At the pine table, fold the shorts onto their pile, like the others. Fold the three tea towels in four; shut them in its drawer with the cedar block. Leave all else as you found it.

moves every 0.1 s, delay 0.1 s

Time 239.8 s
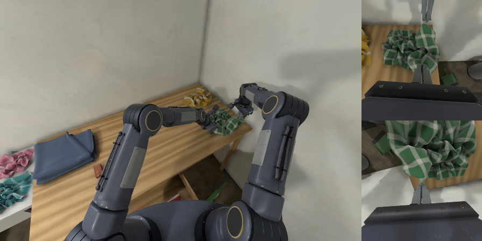C550 R591666397514599509464496593002e575572316 L549666379557576529541504409002e468575312 E494549

R477460486503502502500 L473461492502504505500
R476460484503503502500 L472461491502504505500
R475462484503503502500 L472462490502503505500
R473463483503503502500 L471462489502503505500
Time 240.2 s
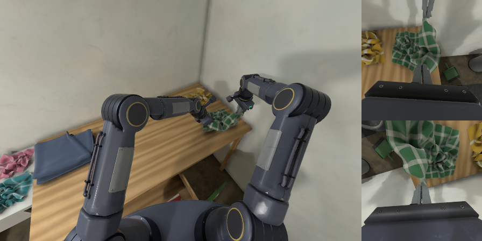C550 R583649392512598513467491594002e573559307 L539649376554579529536509407002e460562305 E494549

R472463483503502502500 L471463488502504505500
R472464483503502502500 L470464489502504505500
R472464483503503502500 L470464489502504505500
R472464482503503502500 L470464487502503505500
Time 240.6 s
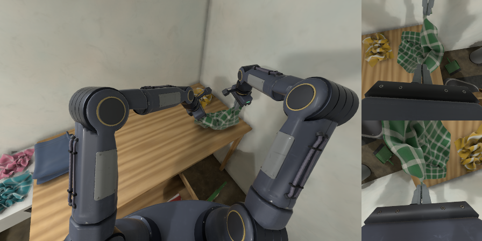C550 R571634386510598518471486595002e570549296 L527634373549582529530515406002e452552296 E494549

R472464482504503502500 L471464486503503505500
R473465482504503502500 L471465486503503506500
R473464482505503503500 L470464487504502506500
R473465482505503503500 L470465486504502506500
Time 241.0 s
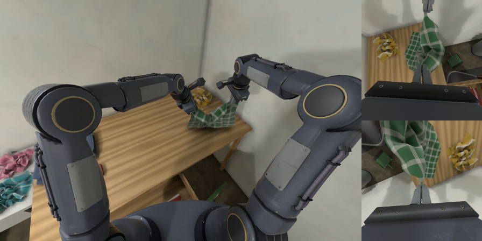C550 R560619379508597523475480595002e569543286 L515619368544584530525521405002e444544285 E494549

R472464481505503503500 L469465486504502507500e490491481
R472466480504503503500 L469466485503502507500
R472466479504503503500 L469467485503502507500
R471467479504503502500 L468467485504501507500
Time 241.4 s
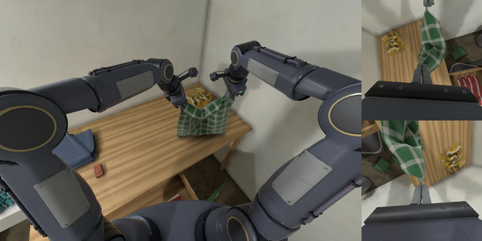C550 R549604372505596529480473594002e569539276 L502604363538586533520528406002e438539273 E494549

R470467479505503502500 L468467484504501506500
R471468478505503503500 L468467483504502506500
R471468477505503503500 L468468483504502507500
R470469477504503503500 L468469483504502507500
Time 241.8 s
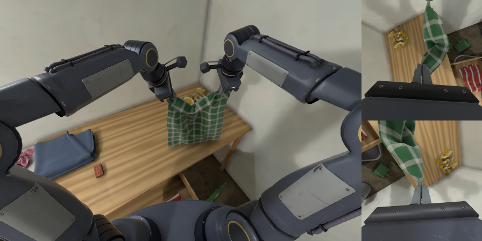C550 R539592365504594535485466593002e569537270 L491592358532587537516534407002e432536265 E494549

R471470478504503502500 L469471483504502506500
R473472479504502502500 L470473484503501506500
R477477481504502502500 L475477485503501505500
R484485486 L482484489502501504500
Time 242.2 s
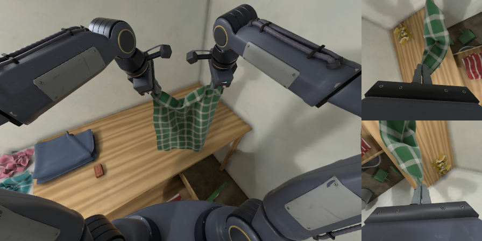C550 R526578356502591541490460591002e569537265 L476578351524588542511540409002e425536253 E494549

R490491491501501501500 L489491492
R495496495 L496497496
L500499498501500501500
hold
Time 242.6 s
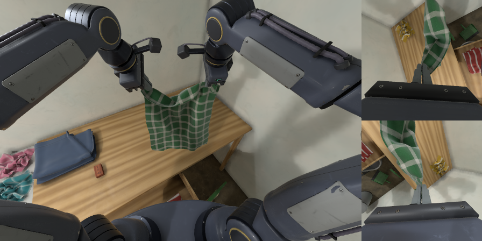C550 R522574353501591542492458591002e569536264 L472575349522588542509542409002e424536251 E494549

hold
hold
hold
hold
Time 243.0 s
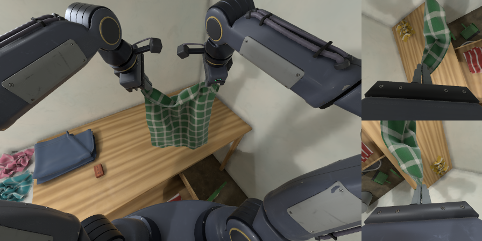C550 R522575353501591542491458591002e569536264 L472575349522588543508542410002e424536251 E494549

L501501499
hold
hold
L501501498
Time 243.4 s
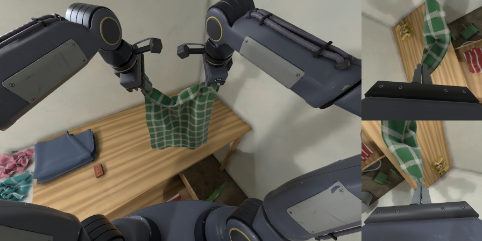C550 R522575353501591542491458591002e569536264 L472575349522588543508542410002e424536251 E494549

hold
hold
hold
hold
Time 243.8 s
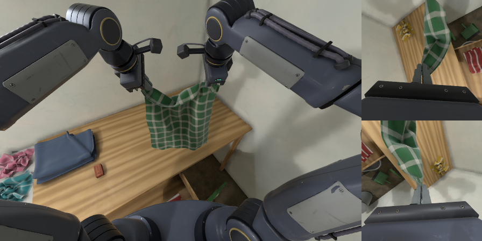C550 R522575353501591542491458591002e569536264 L472575349522588543508542410002e424536251 E494549

hold
hold
hold
hold
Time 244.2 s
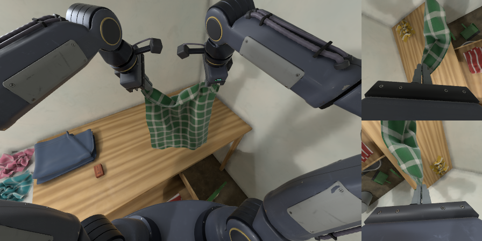C550 R522575353501591542491458591002e569536264 L472575349522588543508542410002e424536251 E494549

hold
R502501498 L500501497
R505502496 L499502495499500500500
R510504493499500500500 L498503492498500500500
R514504492498500500500 L497504490497500500500
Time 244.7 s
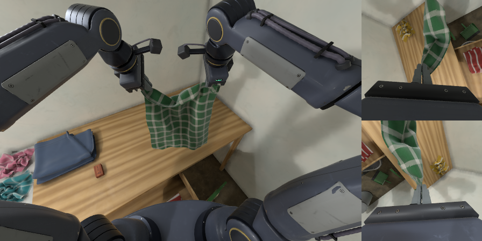C550 R523575352501591542491459591002e570537263 L472575348522588542509541409002e423536250 E494549

R516505491497500500500 L496505489
R515505491497501500500 L496505489498501500500
R512504492 L497504491498501500500
R508503495 L498503494498500500500
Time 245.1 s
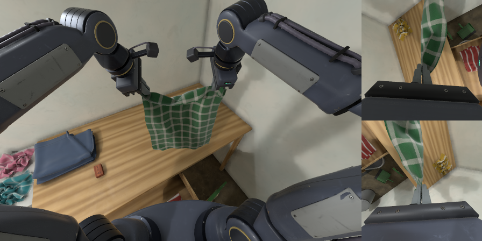C550 R529577349501592538492462592002e572537260 L470577344522589539508539408002e422536248 E494549

hold
L500501498
R500500498
R500500498500500500500
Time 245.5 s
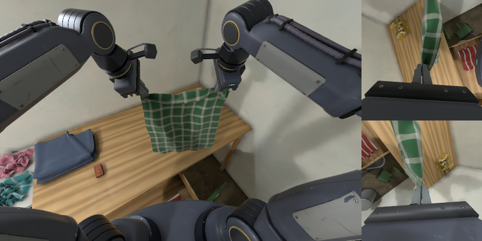C550 R530577349502593538492462592002e573537259 L469577344522590538509537408002e422536248 E494549

hold
hold
hold
hold
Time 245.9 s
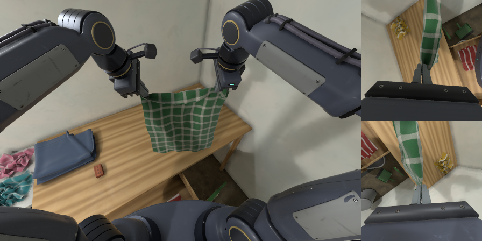C550 R530577349502593538492462592002e573537259 L469577344522590538509537408002e422536248 E494549

B501501502
B502502513
B503503529
B504505545
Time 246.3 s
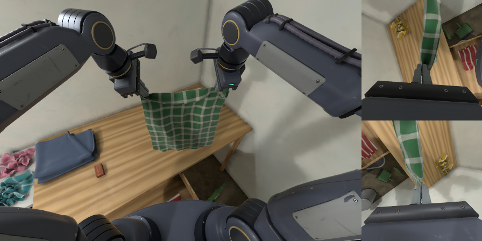C550 R530577349501593538492462592002e572537260 L469577344522590538508537408002e421536247 E494549

B505507558
B506508567
B506509573
B506509576
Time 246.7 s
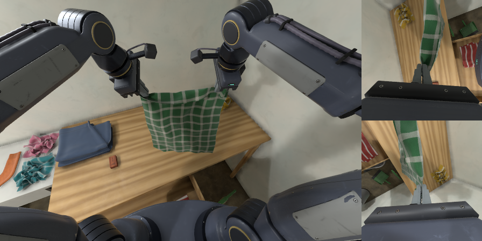C550 R530577349502593538492463592002e571537261 L469577344522590538508537408002e421536246 E494549

B506509572
B506507565
B505506552
B503504538
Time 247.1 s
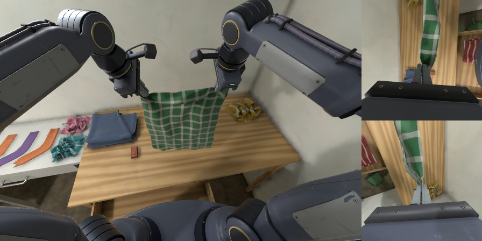C550 R530577349502593538492463592002e572537260 L469577343522590538508537408002e421536247 E494549

B501503521
hold
hold
hold
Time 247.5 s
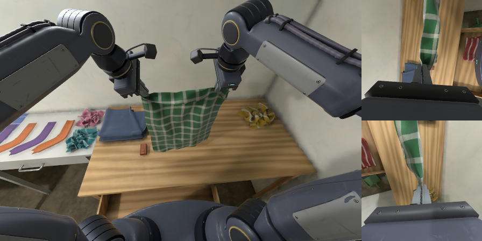C550 R530577349502593538492462592002e573537259 L469577343522590538508537408002e422536248 E494549

hold
hold
hold
R500501498 L500501498
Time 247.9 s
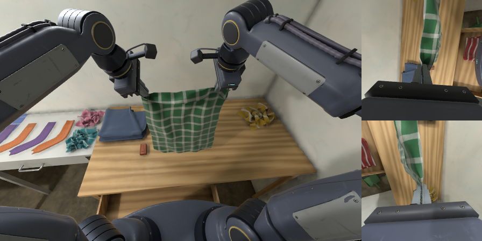C550 R530577349502593538492462592002e572537259 L469577343522590538508537408002e422536248 E494549

hold
hold
hold
hold
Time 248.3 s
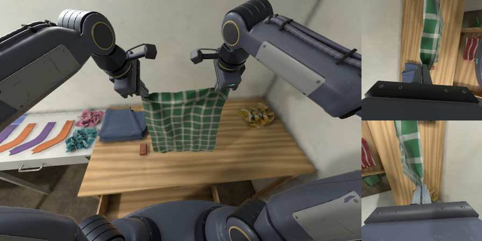C550 R530577349502593538492462592002e572537259 L469577343522590538508537408002e422536248 E494549

hold
hold
hold
hold
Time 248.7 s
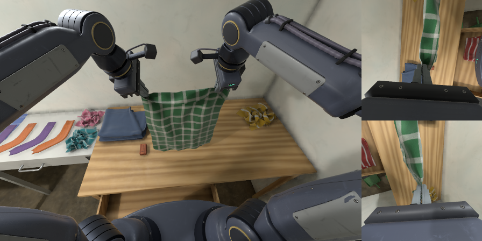C550 R530577349502593538492462592002e573537259 L469577343522590538508537408002e422536248 E494549

hold
hold
hold
hold
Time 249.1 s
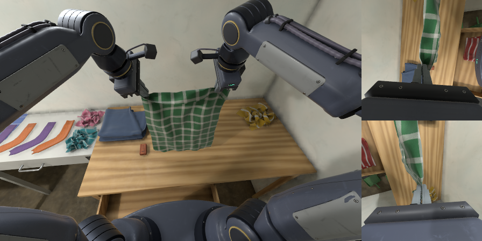C550 R530577349502593538492462592002e573537259 L469577343522590538508537408002e422536248 E494549

hold
hold
hold
hold
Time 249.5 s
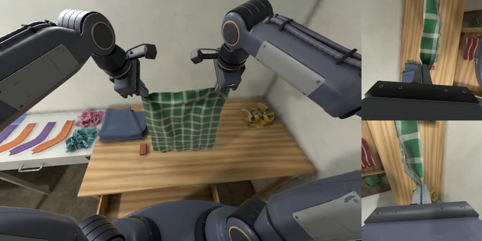C550 R530577349502593538492462592002e573537259 L469577343522590538508537408002e422536248 E494549

hold
hold
hold
hold
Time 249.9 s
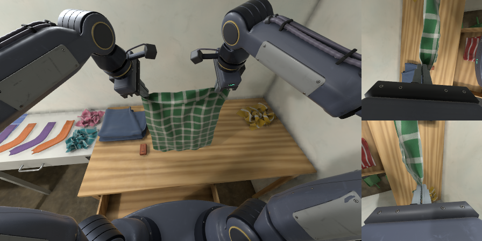C550 R530577349502593538492462592002e573537259 L469577343522590538508537408002e422536248 E494549

hold
hold
hold
hold
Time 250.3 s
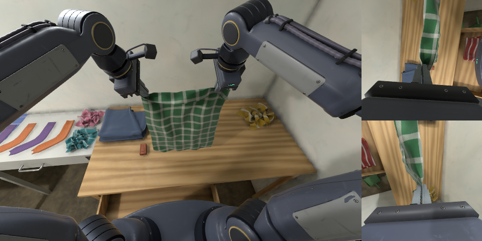C550 R530577349502593538492462592002e573537259 L469577343522590538508537408002e422536248 E494549

hold
hold
R501500495 L501500495
R502501490499500500500 L501501490499500500500
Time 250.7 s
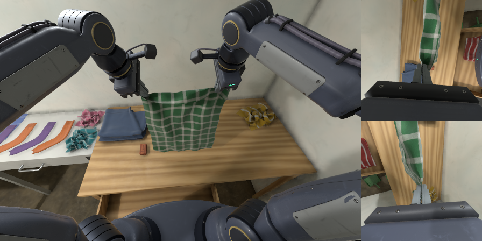C550 R530577349502593538492462592002e573537259 L469577343522590538508537408002e422536248 E494549

R504502482498500500500 L502502481498500500500
R505503476497500499500 L504502475497500499500
R506504470497500499500 L505504469497500499500
R507507466496499500500 L505507465496500500500
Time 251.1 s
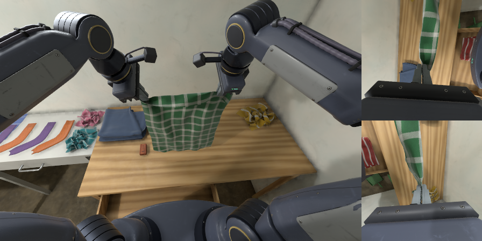C550 R532578343502593536492465593002e575537255 L470578337522591536508535407002e420537245 E494549

R507509464495499500500 L504510464496500500500
R507511464495500499500 L504511463495500499500
R506513465495500499500 L504512464495500499500
R505514466495500499500 L504514465495499499500
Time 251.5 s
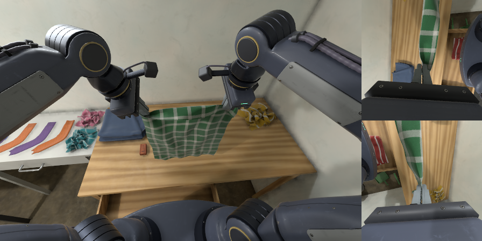C550 R535582328503596529491471595002e580540244 L472582322523592530509529405002e414539235 E494549

R504514469495500500500 L504514468495499500500
R503514471495499500500 L503514471495500500500
R502513475495499500500 L503513475495500500500
R502513477495500499500 L503514477496500499500
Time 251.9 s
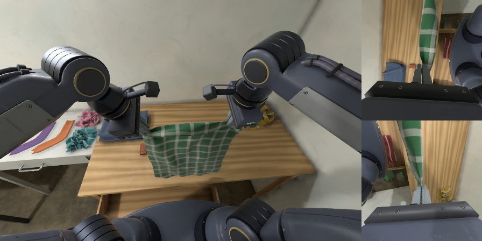C550 R536587317503597524491476597002e583542239 L473587311523594525509524403002e412540232 E494549

R502514479496500499500 L502515478496500499500
R502516480496500499500 L501516481496500499500
R501519484496500500500 L502518485495500500500
R501520490496500500500 L501520490496500500500
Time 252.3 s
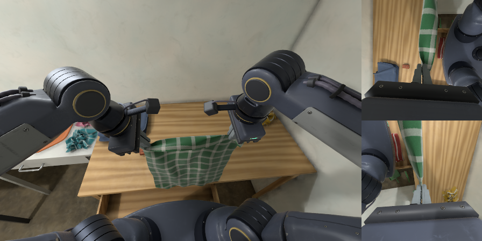C550 R537592309504598518491482598002e585544235 L474593303524595520510518402002e409542228 E494549

R500519501497500500500 L500520501
R499518510 L499518510499500500500
R498517516 L498517516
R498517518501500500500 L498516518
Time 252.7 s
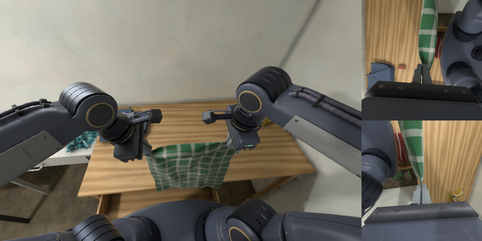C550 R537601310504599514491487599002e583542238 L474601304524596516509514401002e412541231 E494549

R498517519 L498517519501500500500
R498517521 L498517521
R498517522502500500500 L498517522502500500500
R497517523 L498517523
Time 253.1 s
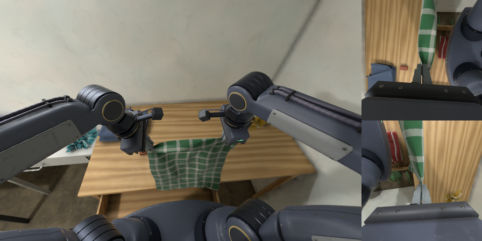C550 R536608319504599514491486599002e580540245 L473608313524596516509515401002e415538237 E494549

R497516523 L497516523502500500500
R497515524502500501500 L497515524
R498515524 L497515524
R498515523502500500500 L498516523502500500500
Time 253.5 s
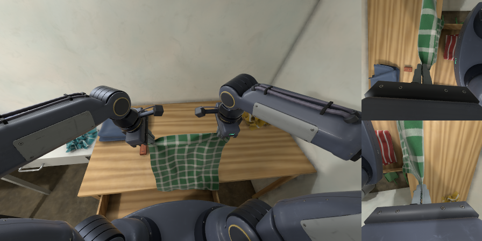C550 R535614329504599517491484598002e575538254 L472614323524595518509516402002e420537245 E494549

R497515523 L498515523
R497515524502500500500 L498515524
R498515524 L497515524501499500500
R498515524502500500500 L498515524502500500500
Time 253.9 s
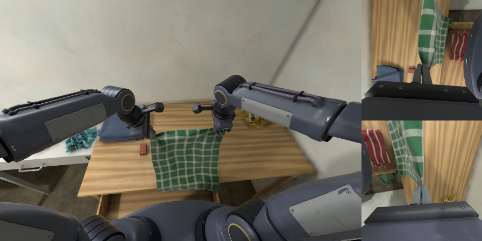C550 R534621339504598519491482598002e571537263 L471621333524595519509518402002e424536255 E494549

R497514524 L497514524502500500500
R497514524502500500500 L497513524502500500500
R497514524 L497514524
R498514524502500501500 L498515524502500500500
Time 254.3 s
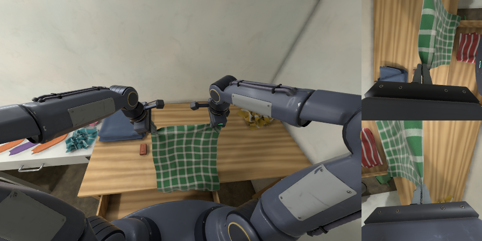C550 R533626350504598520491480598002e567538273 L470626344524595522509520402002e427537264 E494549

R498514524 L498514524
R497514524502500500500 L498514523502499501500e513509533
R497514524502500500500 L497514524
R497514524 L498514524502500500500
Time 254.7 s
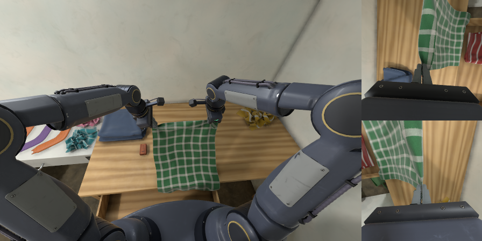C550 R532632360503597522491478597002e563540283 L469632354524594524509522403002e430540274 E494549

R498515524 L497514524
R497515524502500500500 L497515524502500500500
R497515524 L497515524
R497514524 L498515523
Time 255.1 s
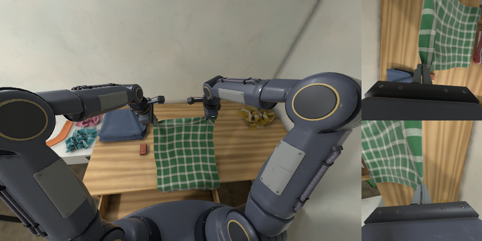C550 R531637369503597523491477597002e561543290 L468637364524594525509523403002e431543281 E494549

R498515523501500500500 L498514523501500500500
R498515523502500500500 L498515524502500500500
R498514521 L498514522
R498511518 L498512518
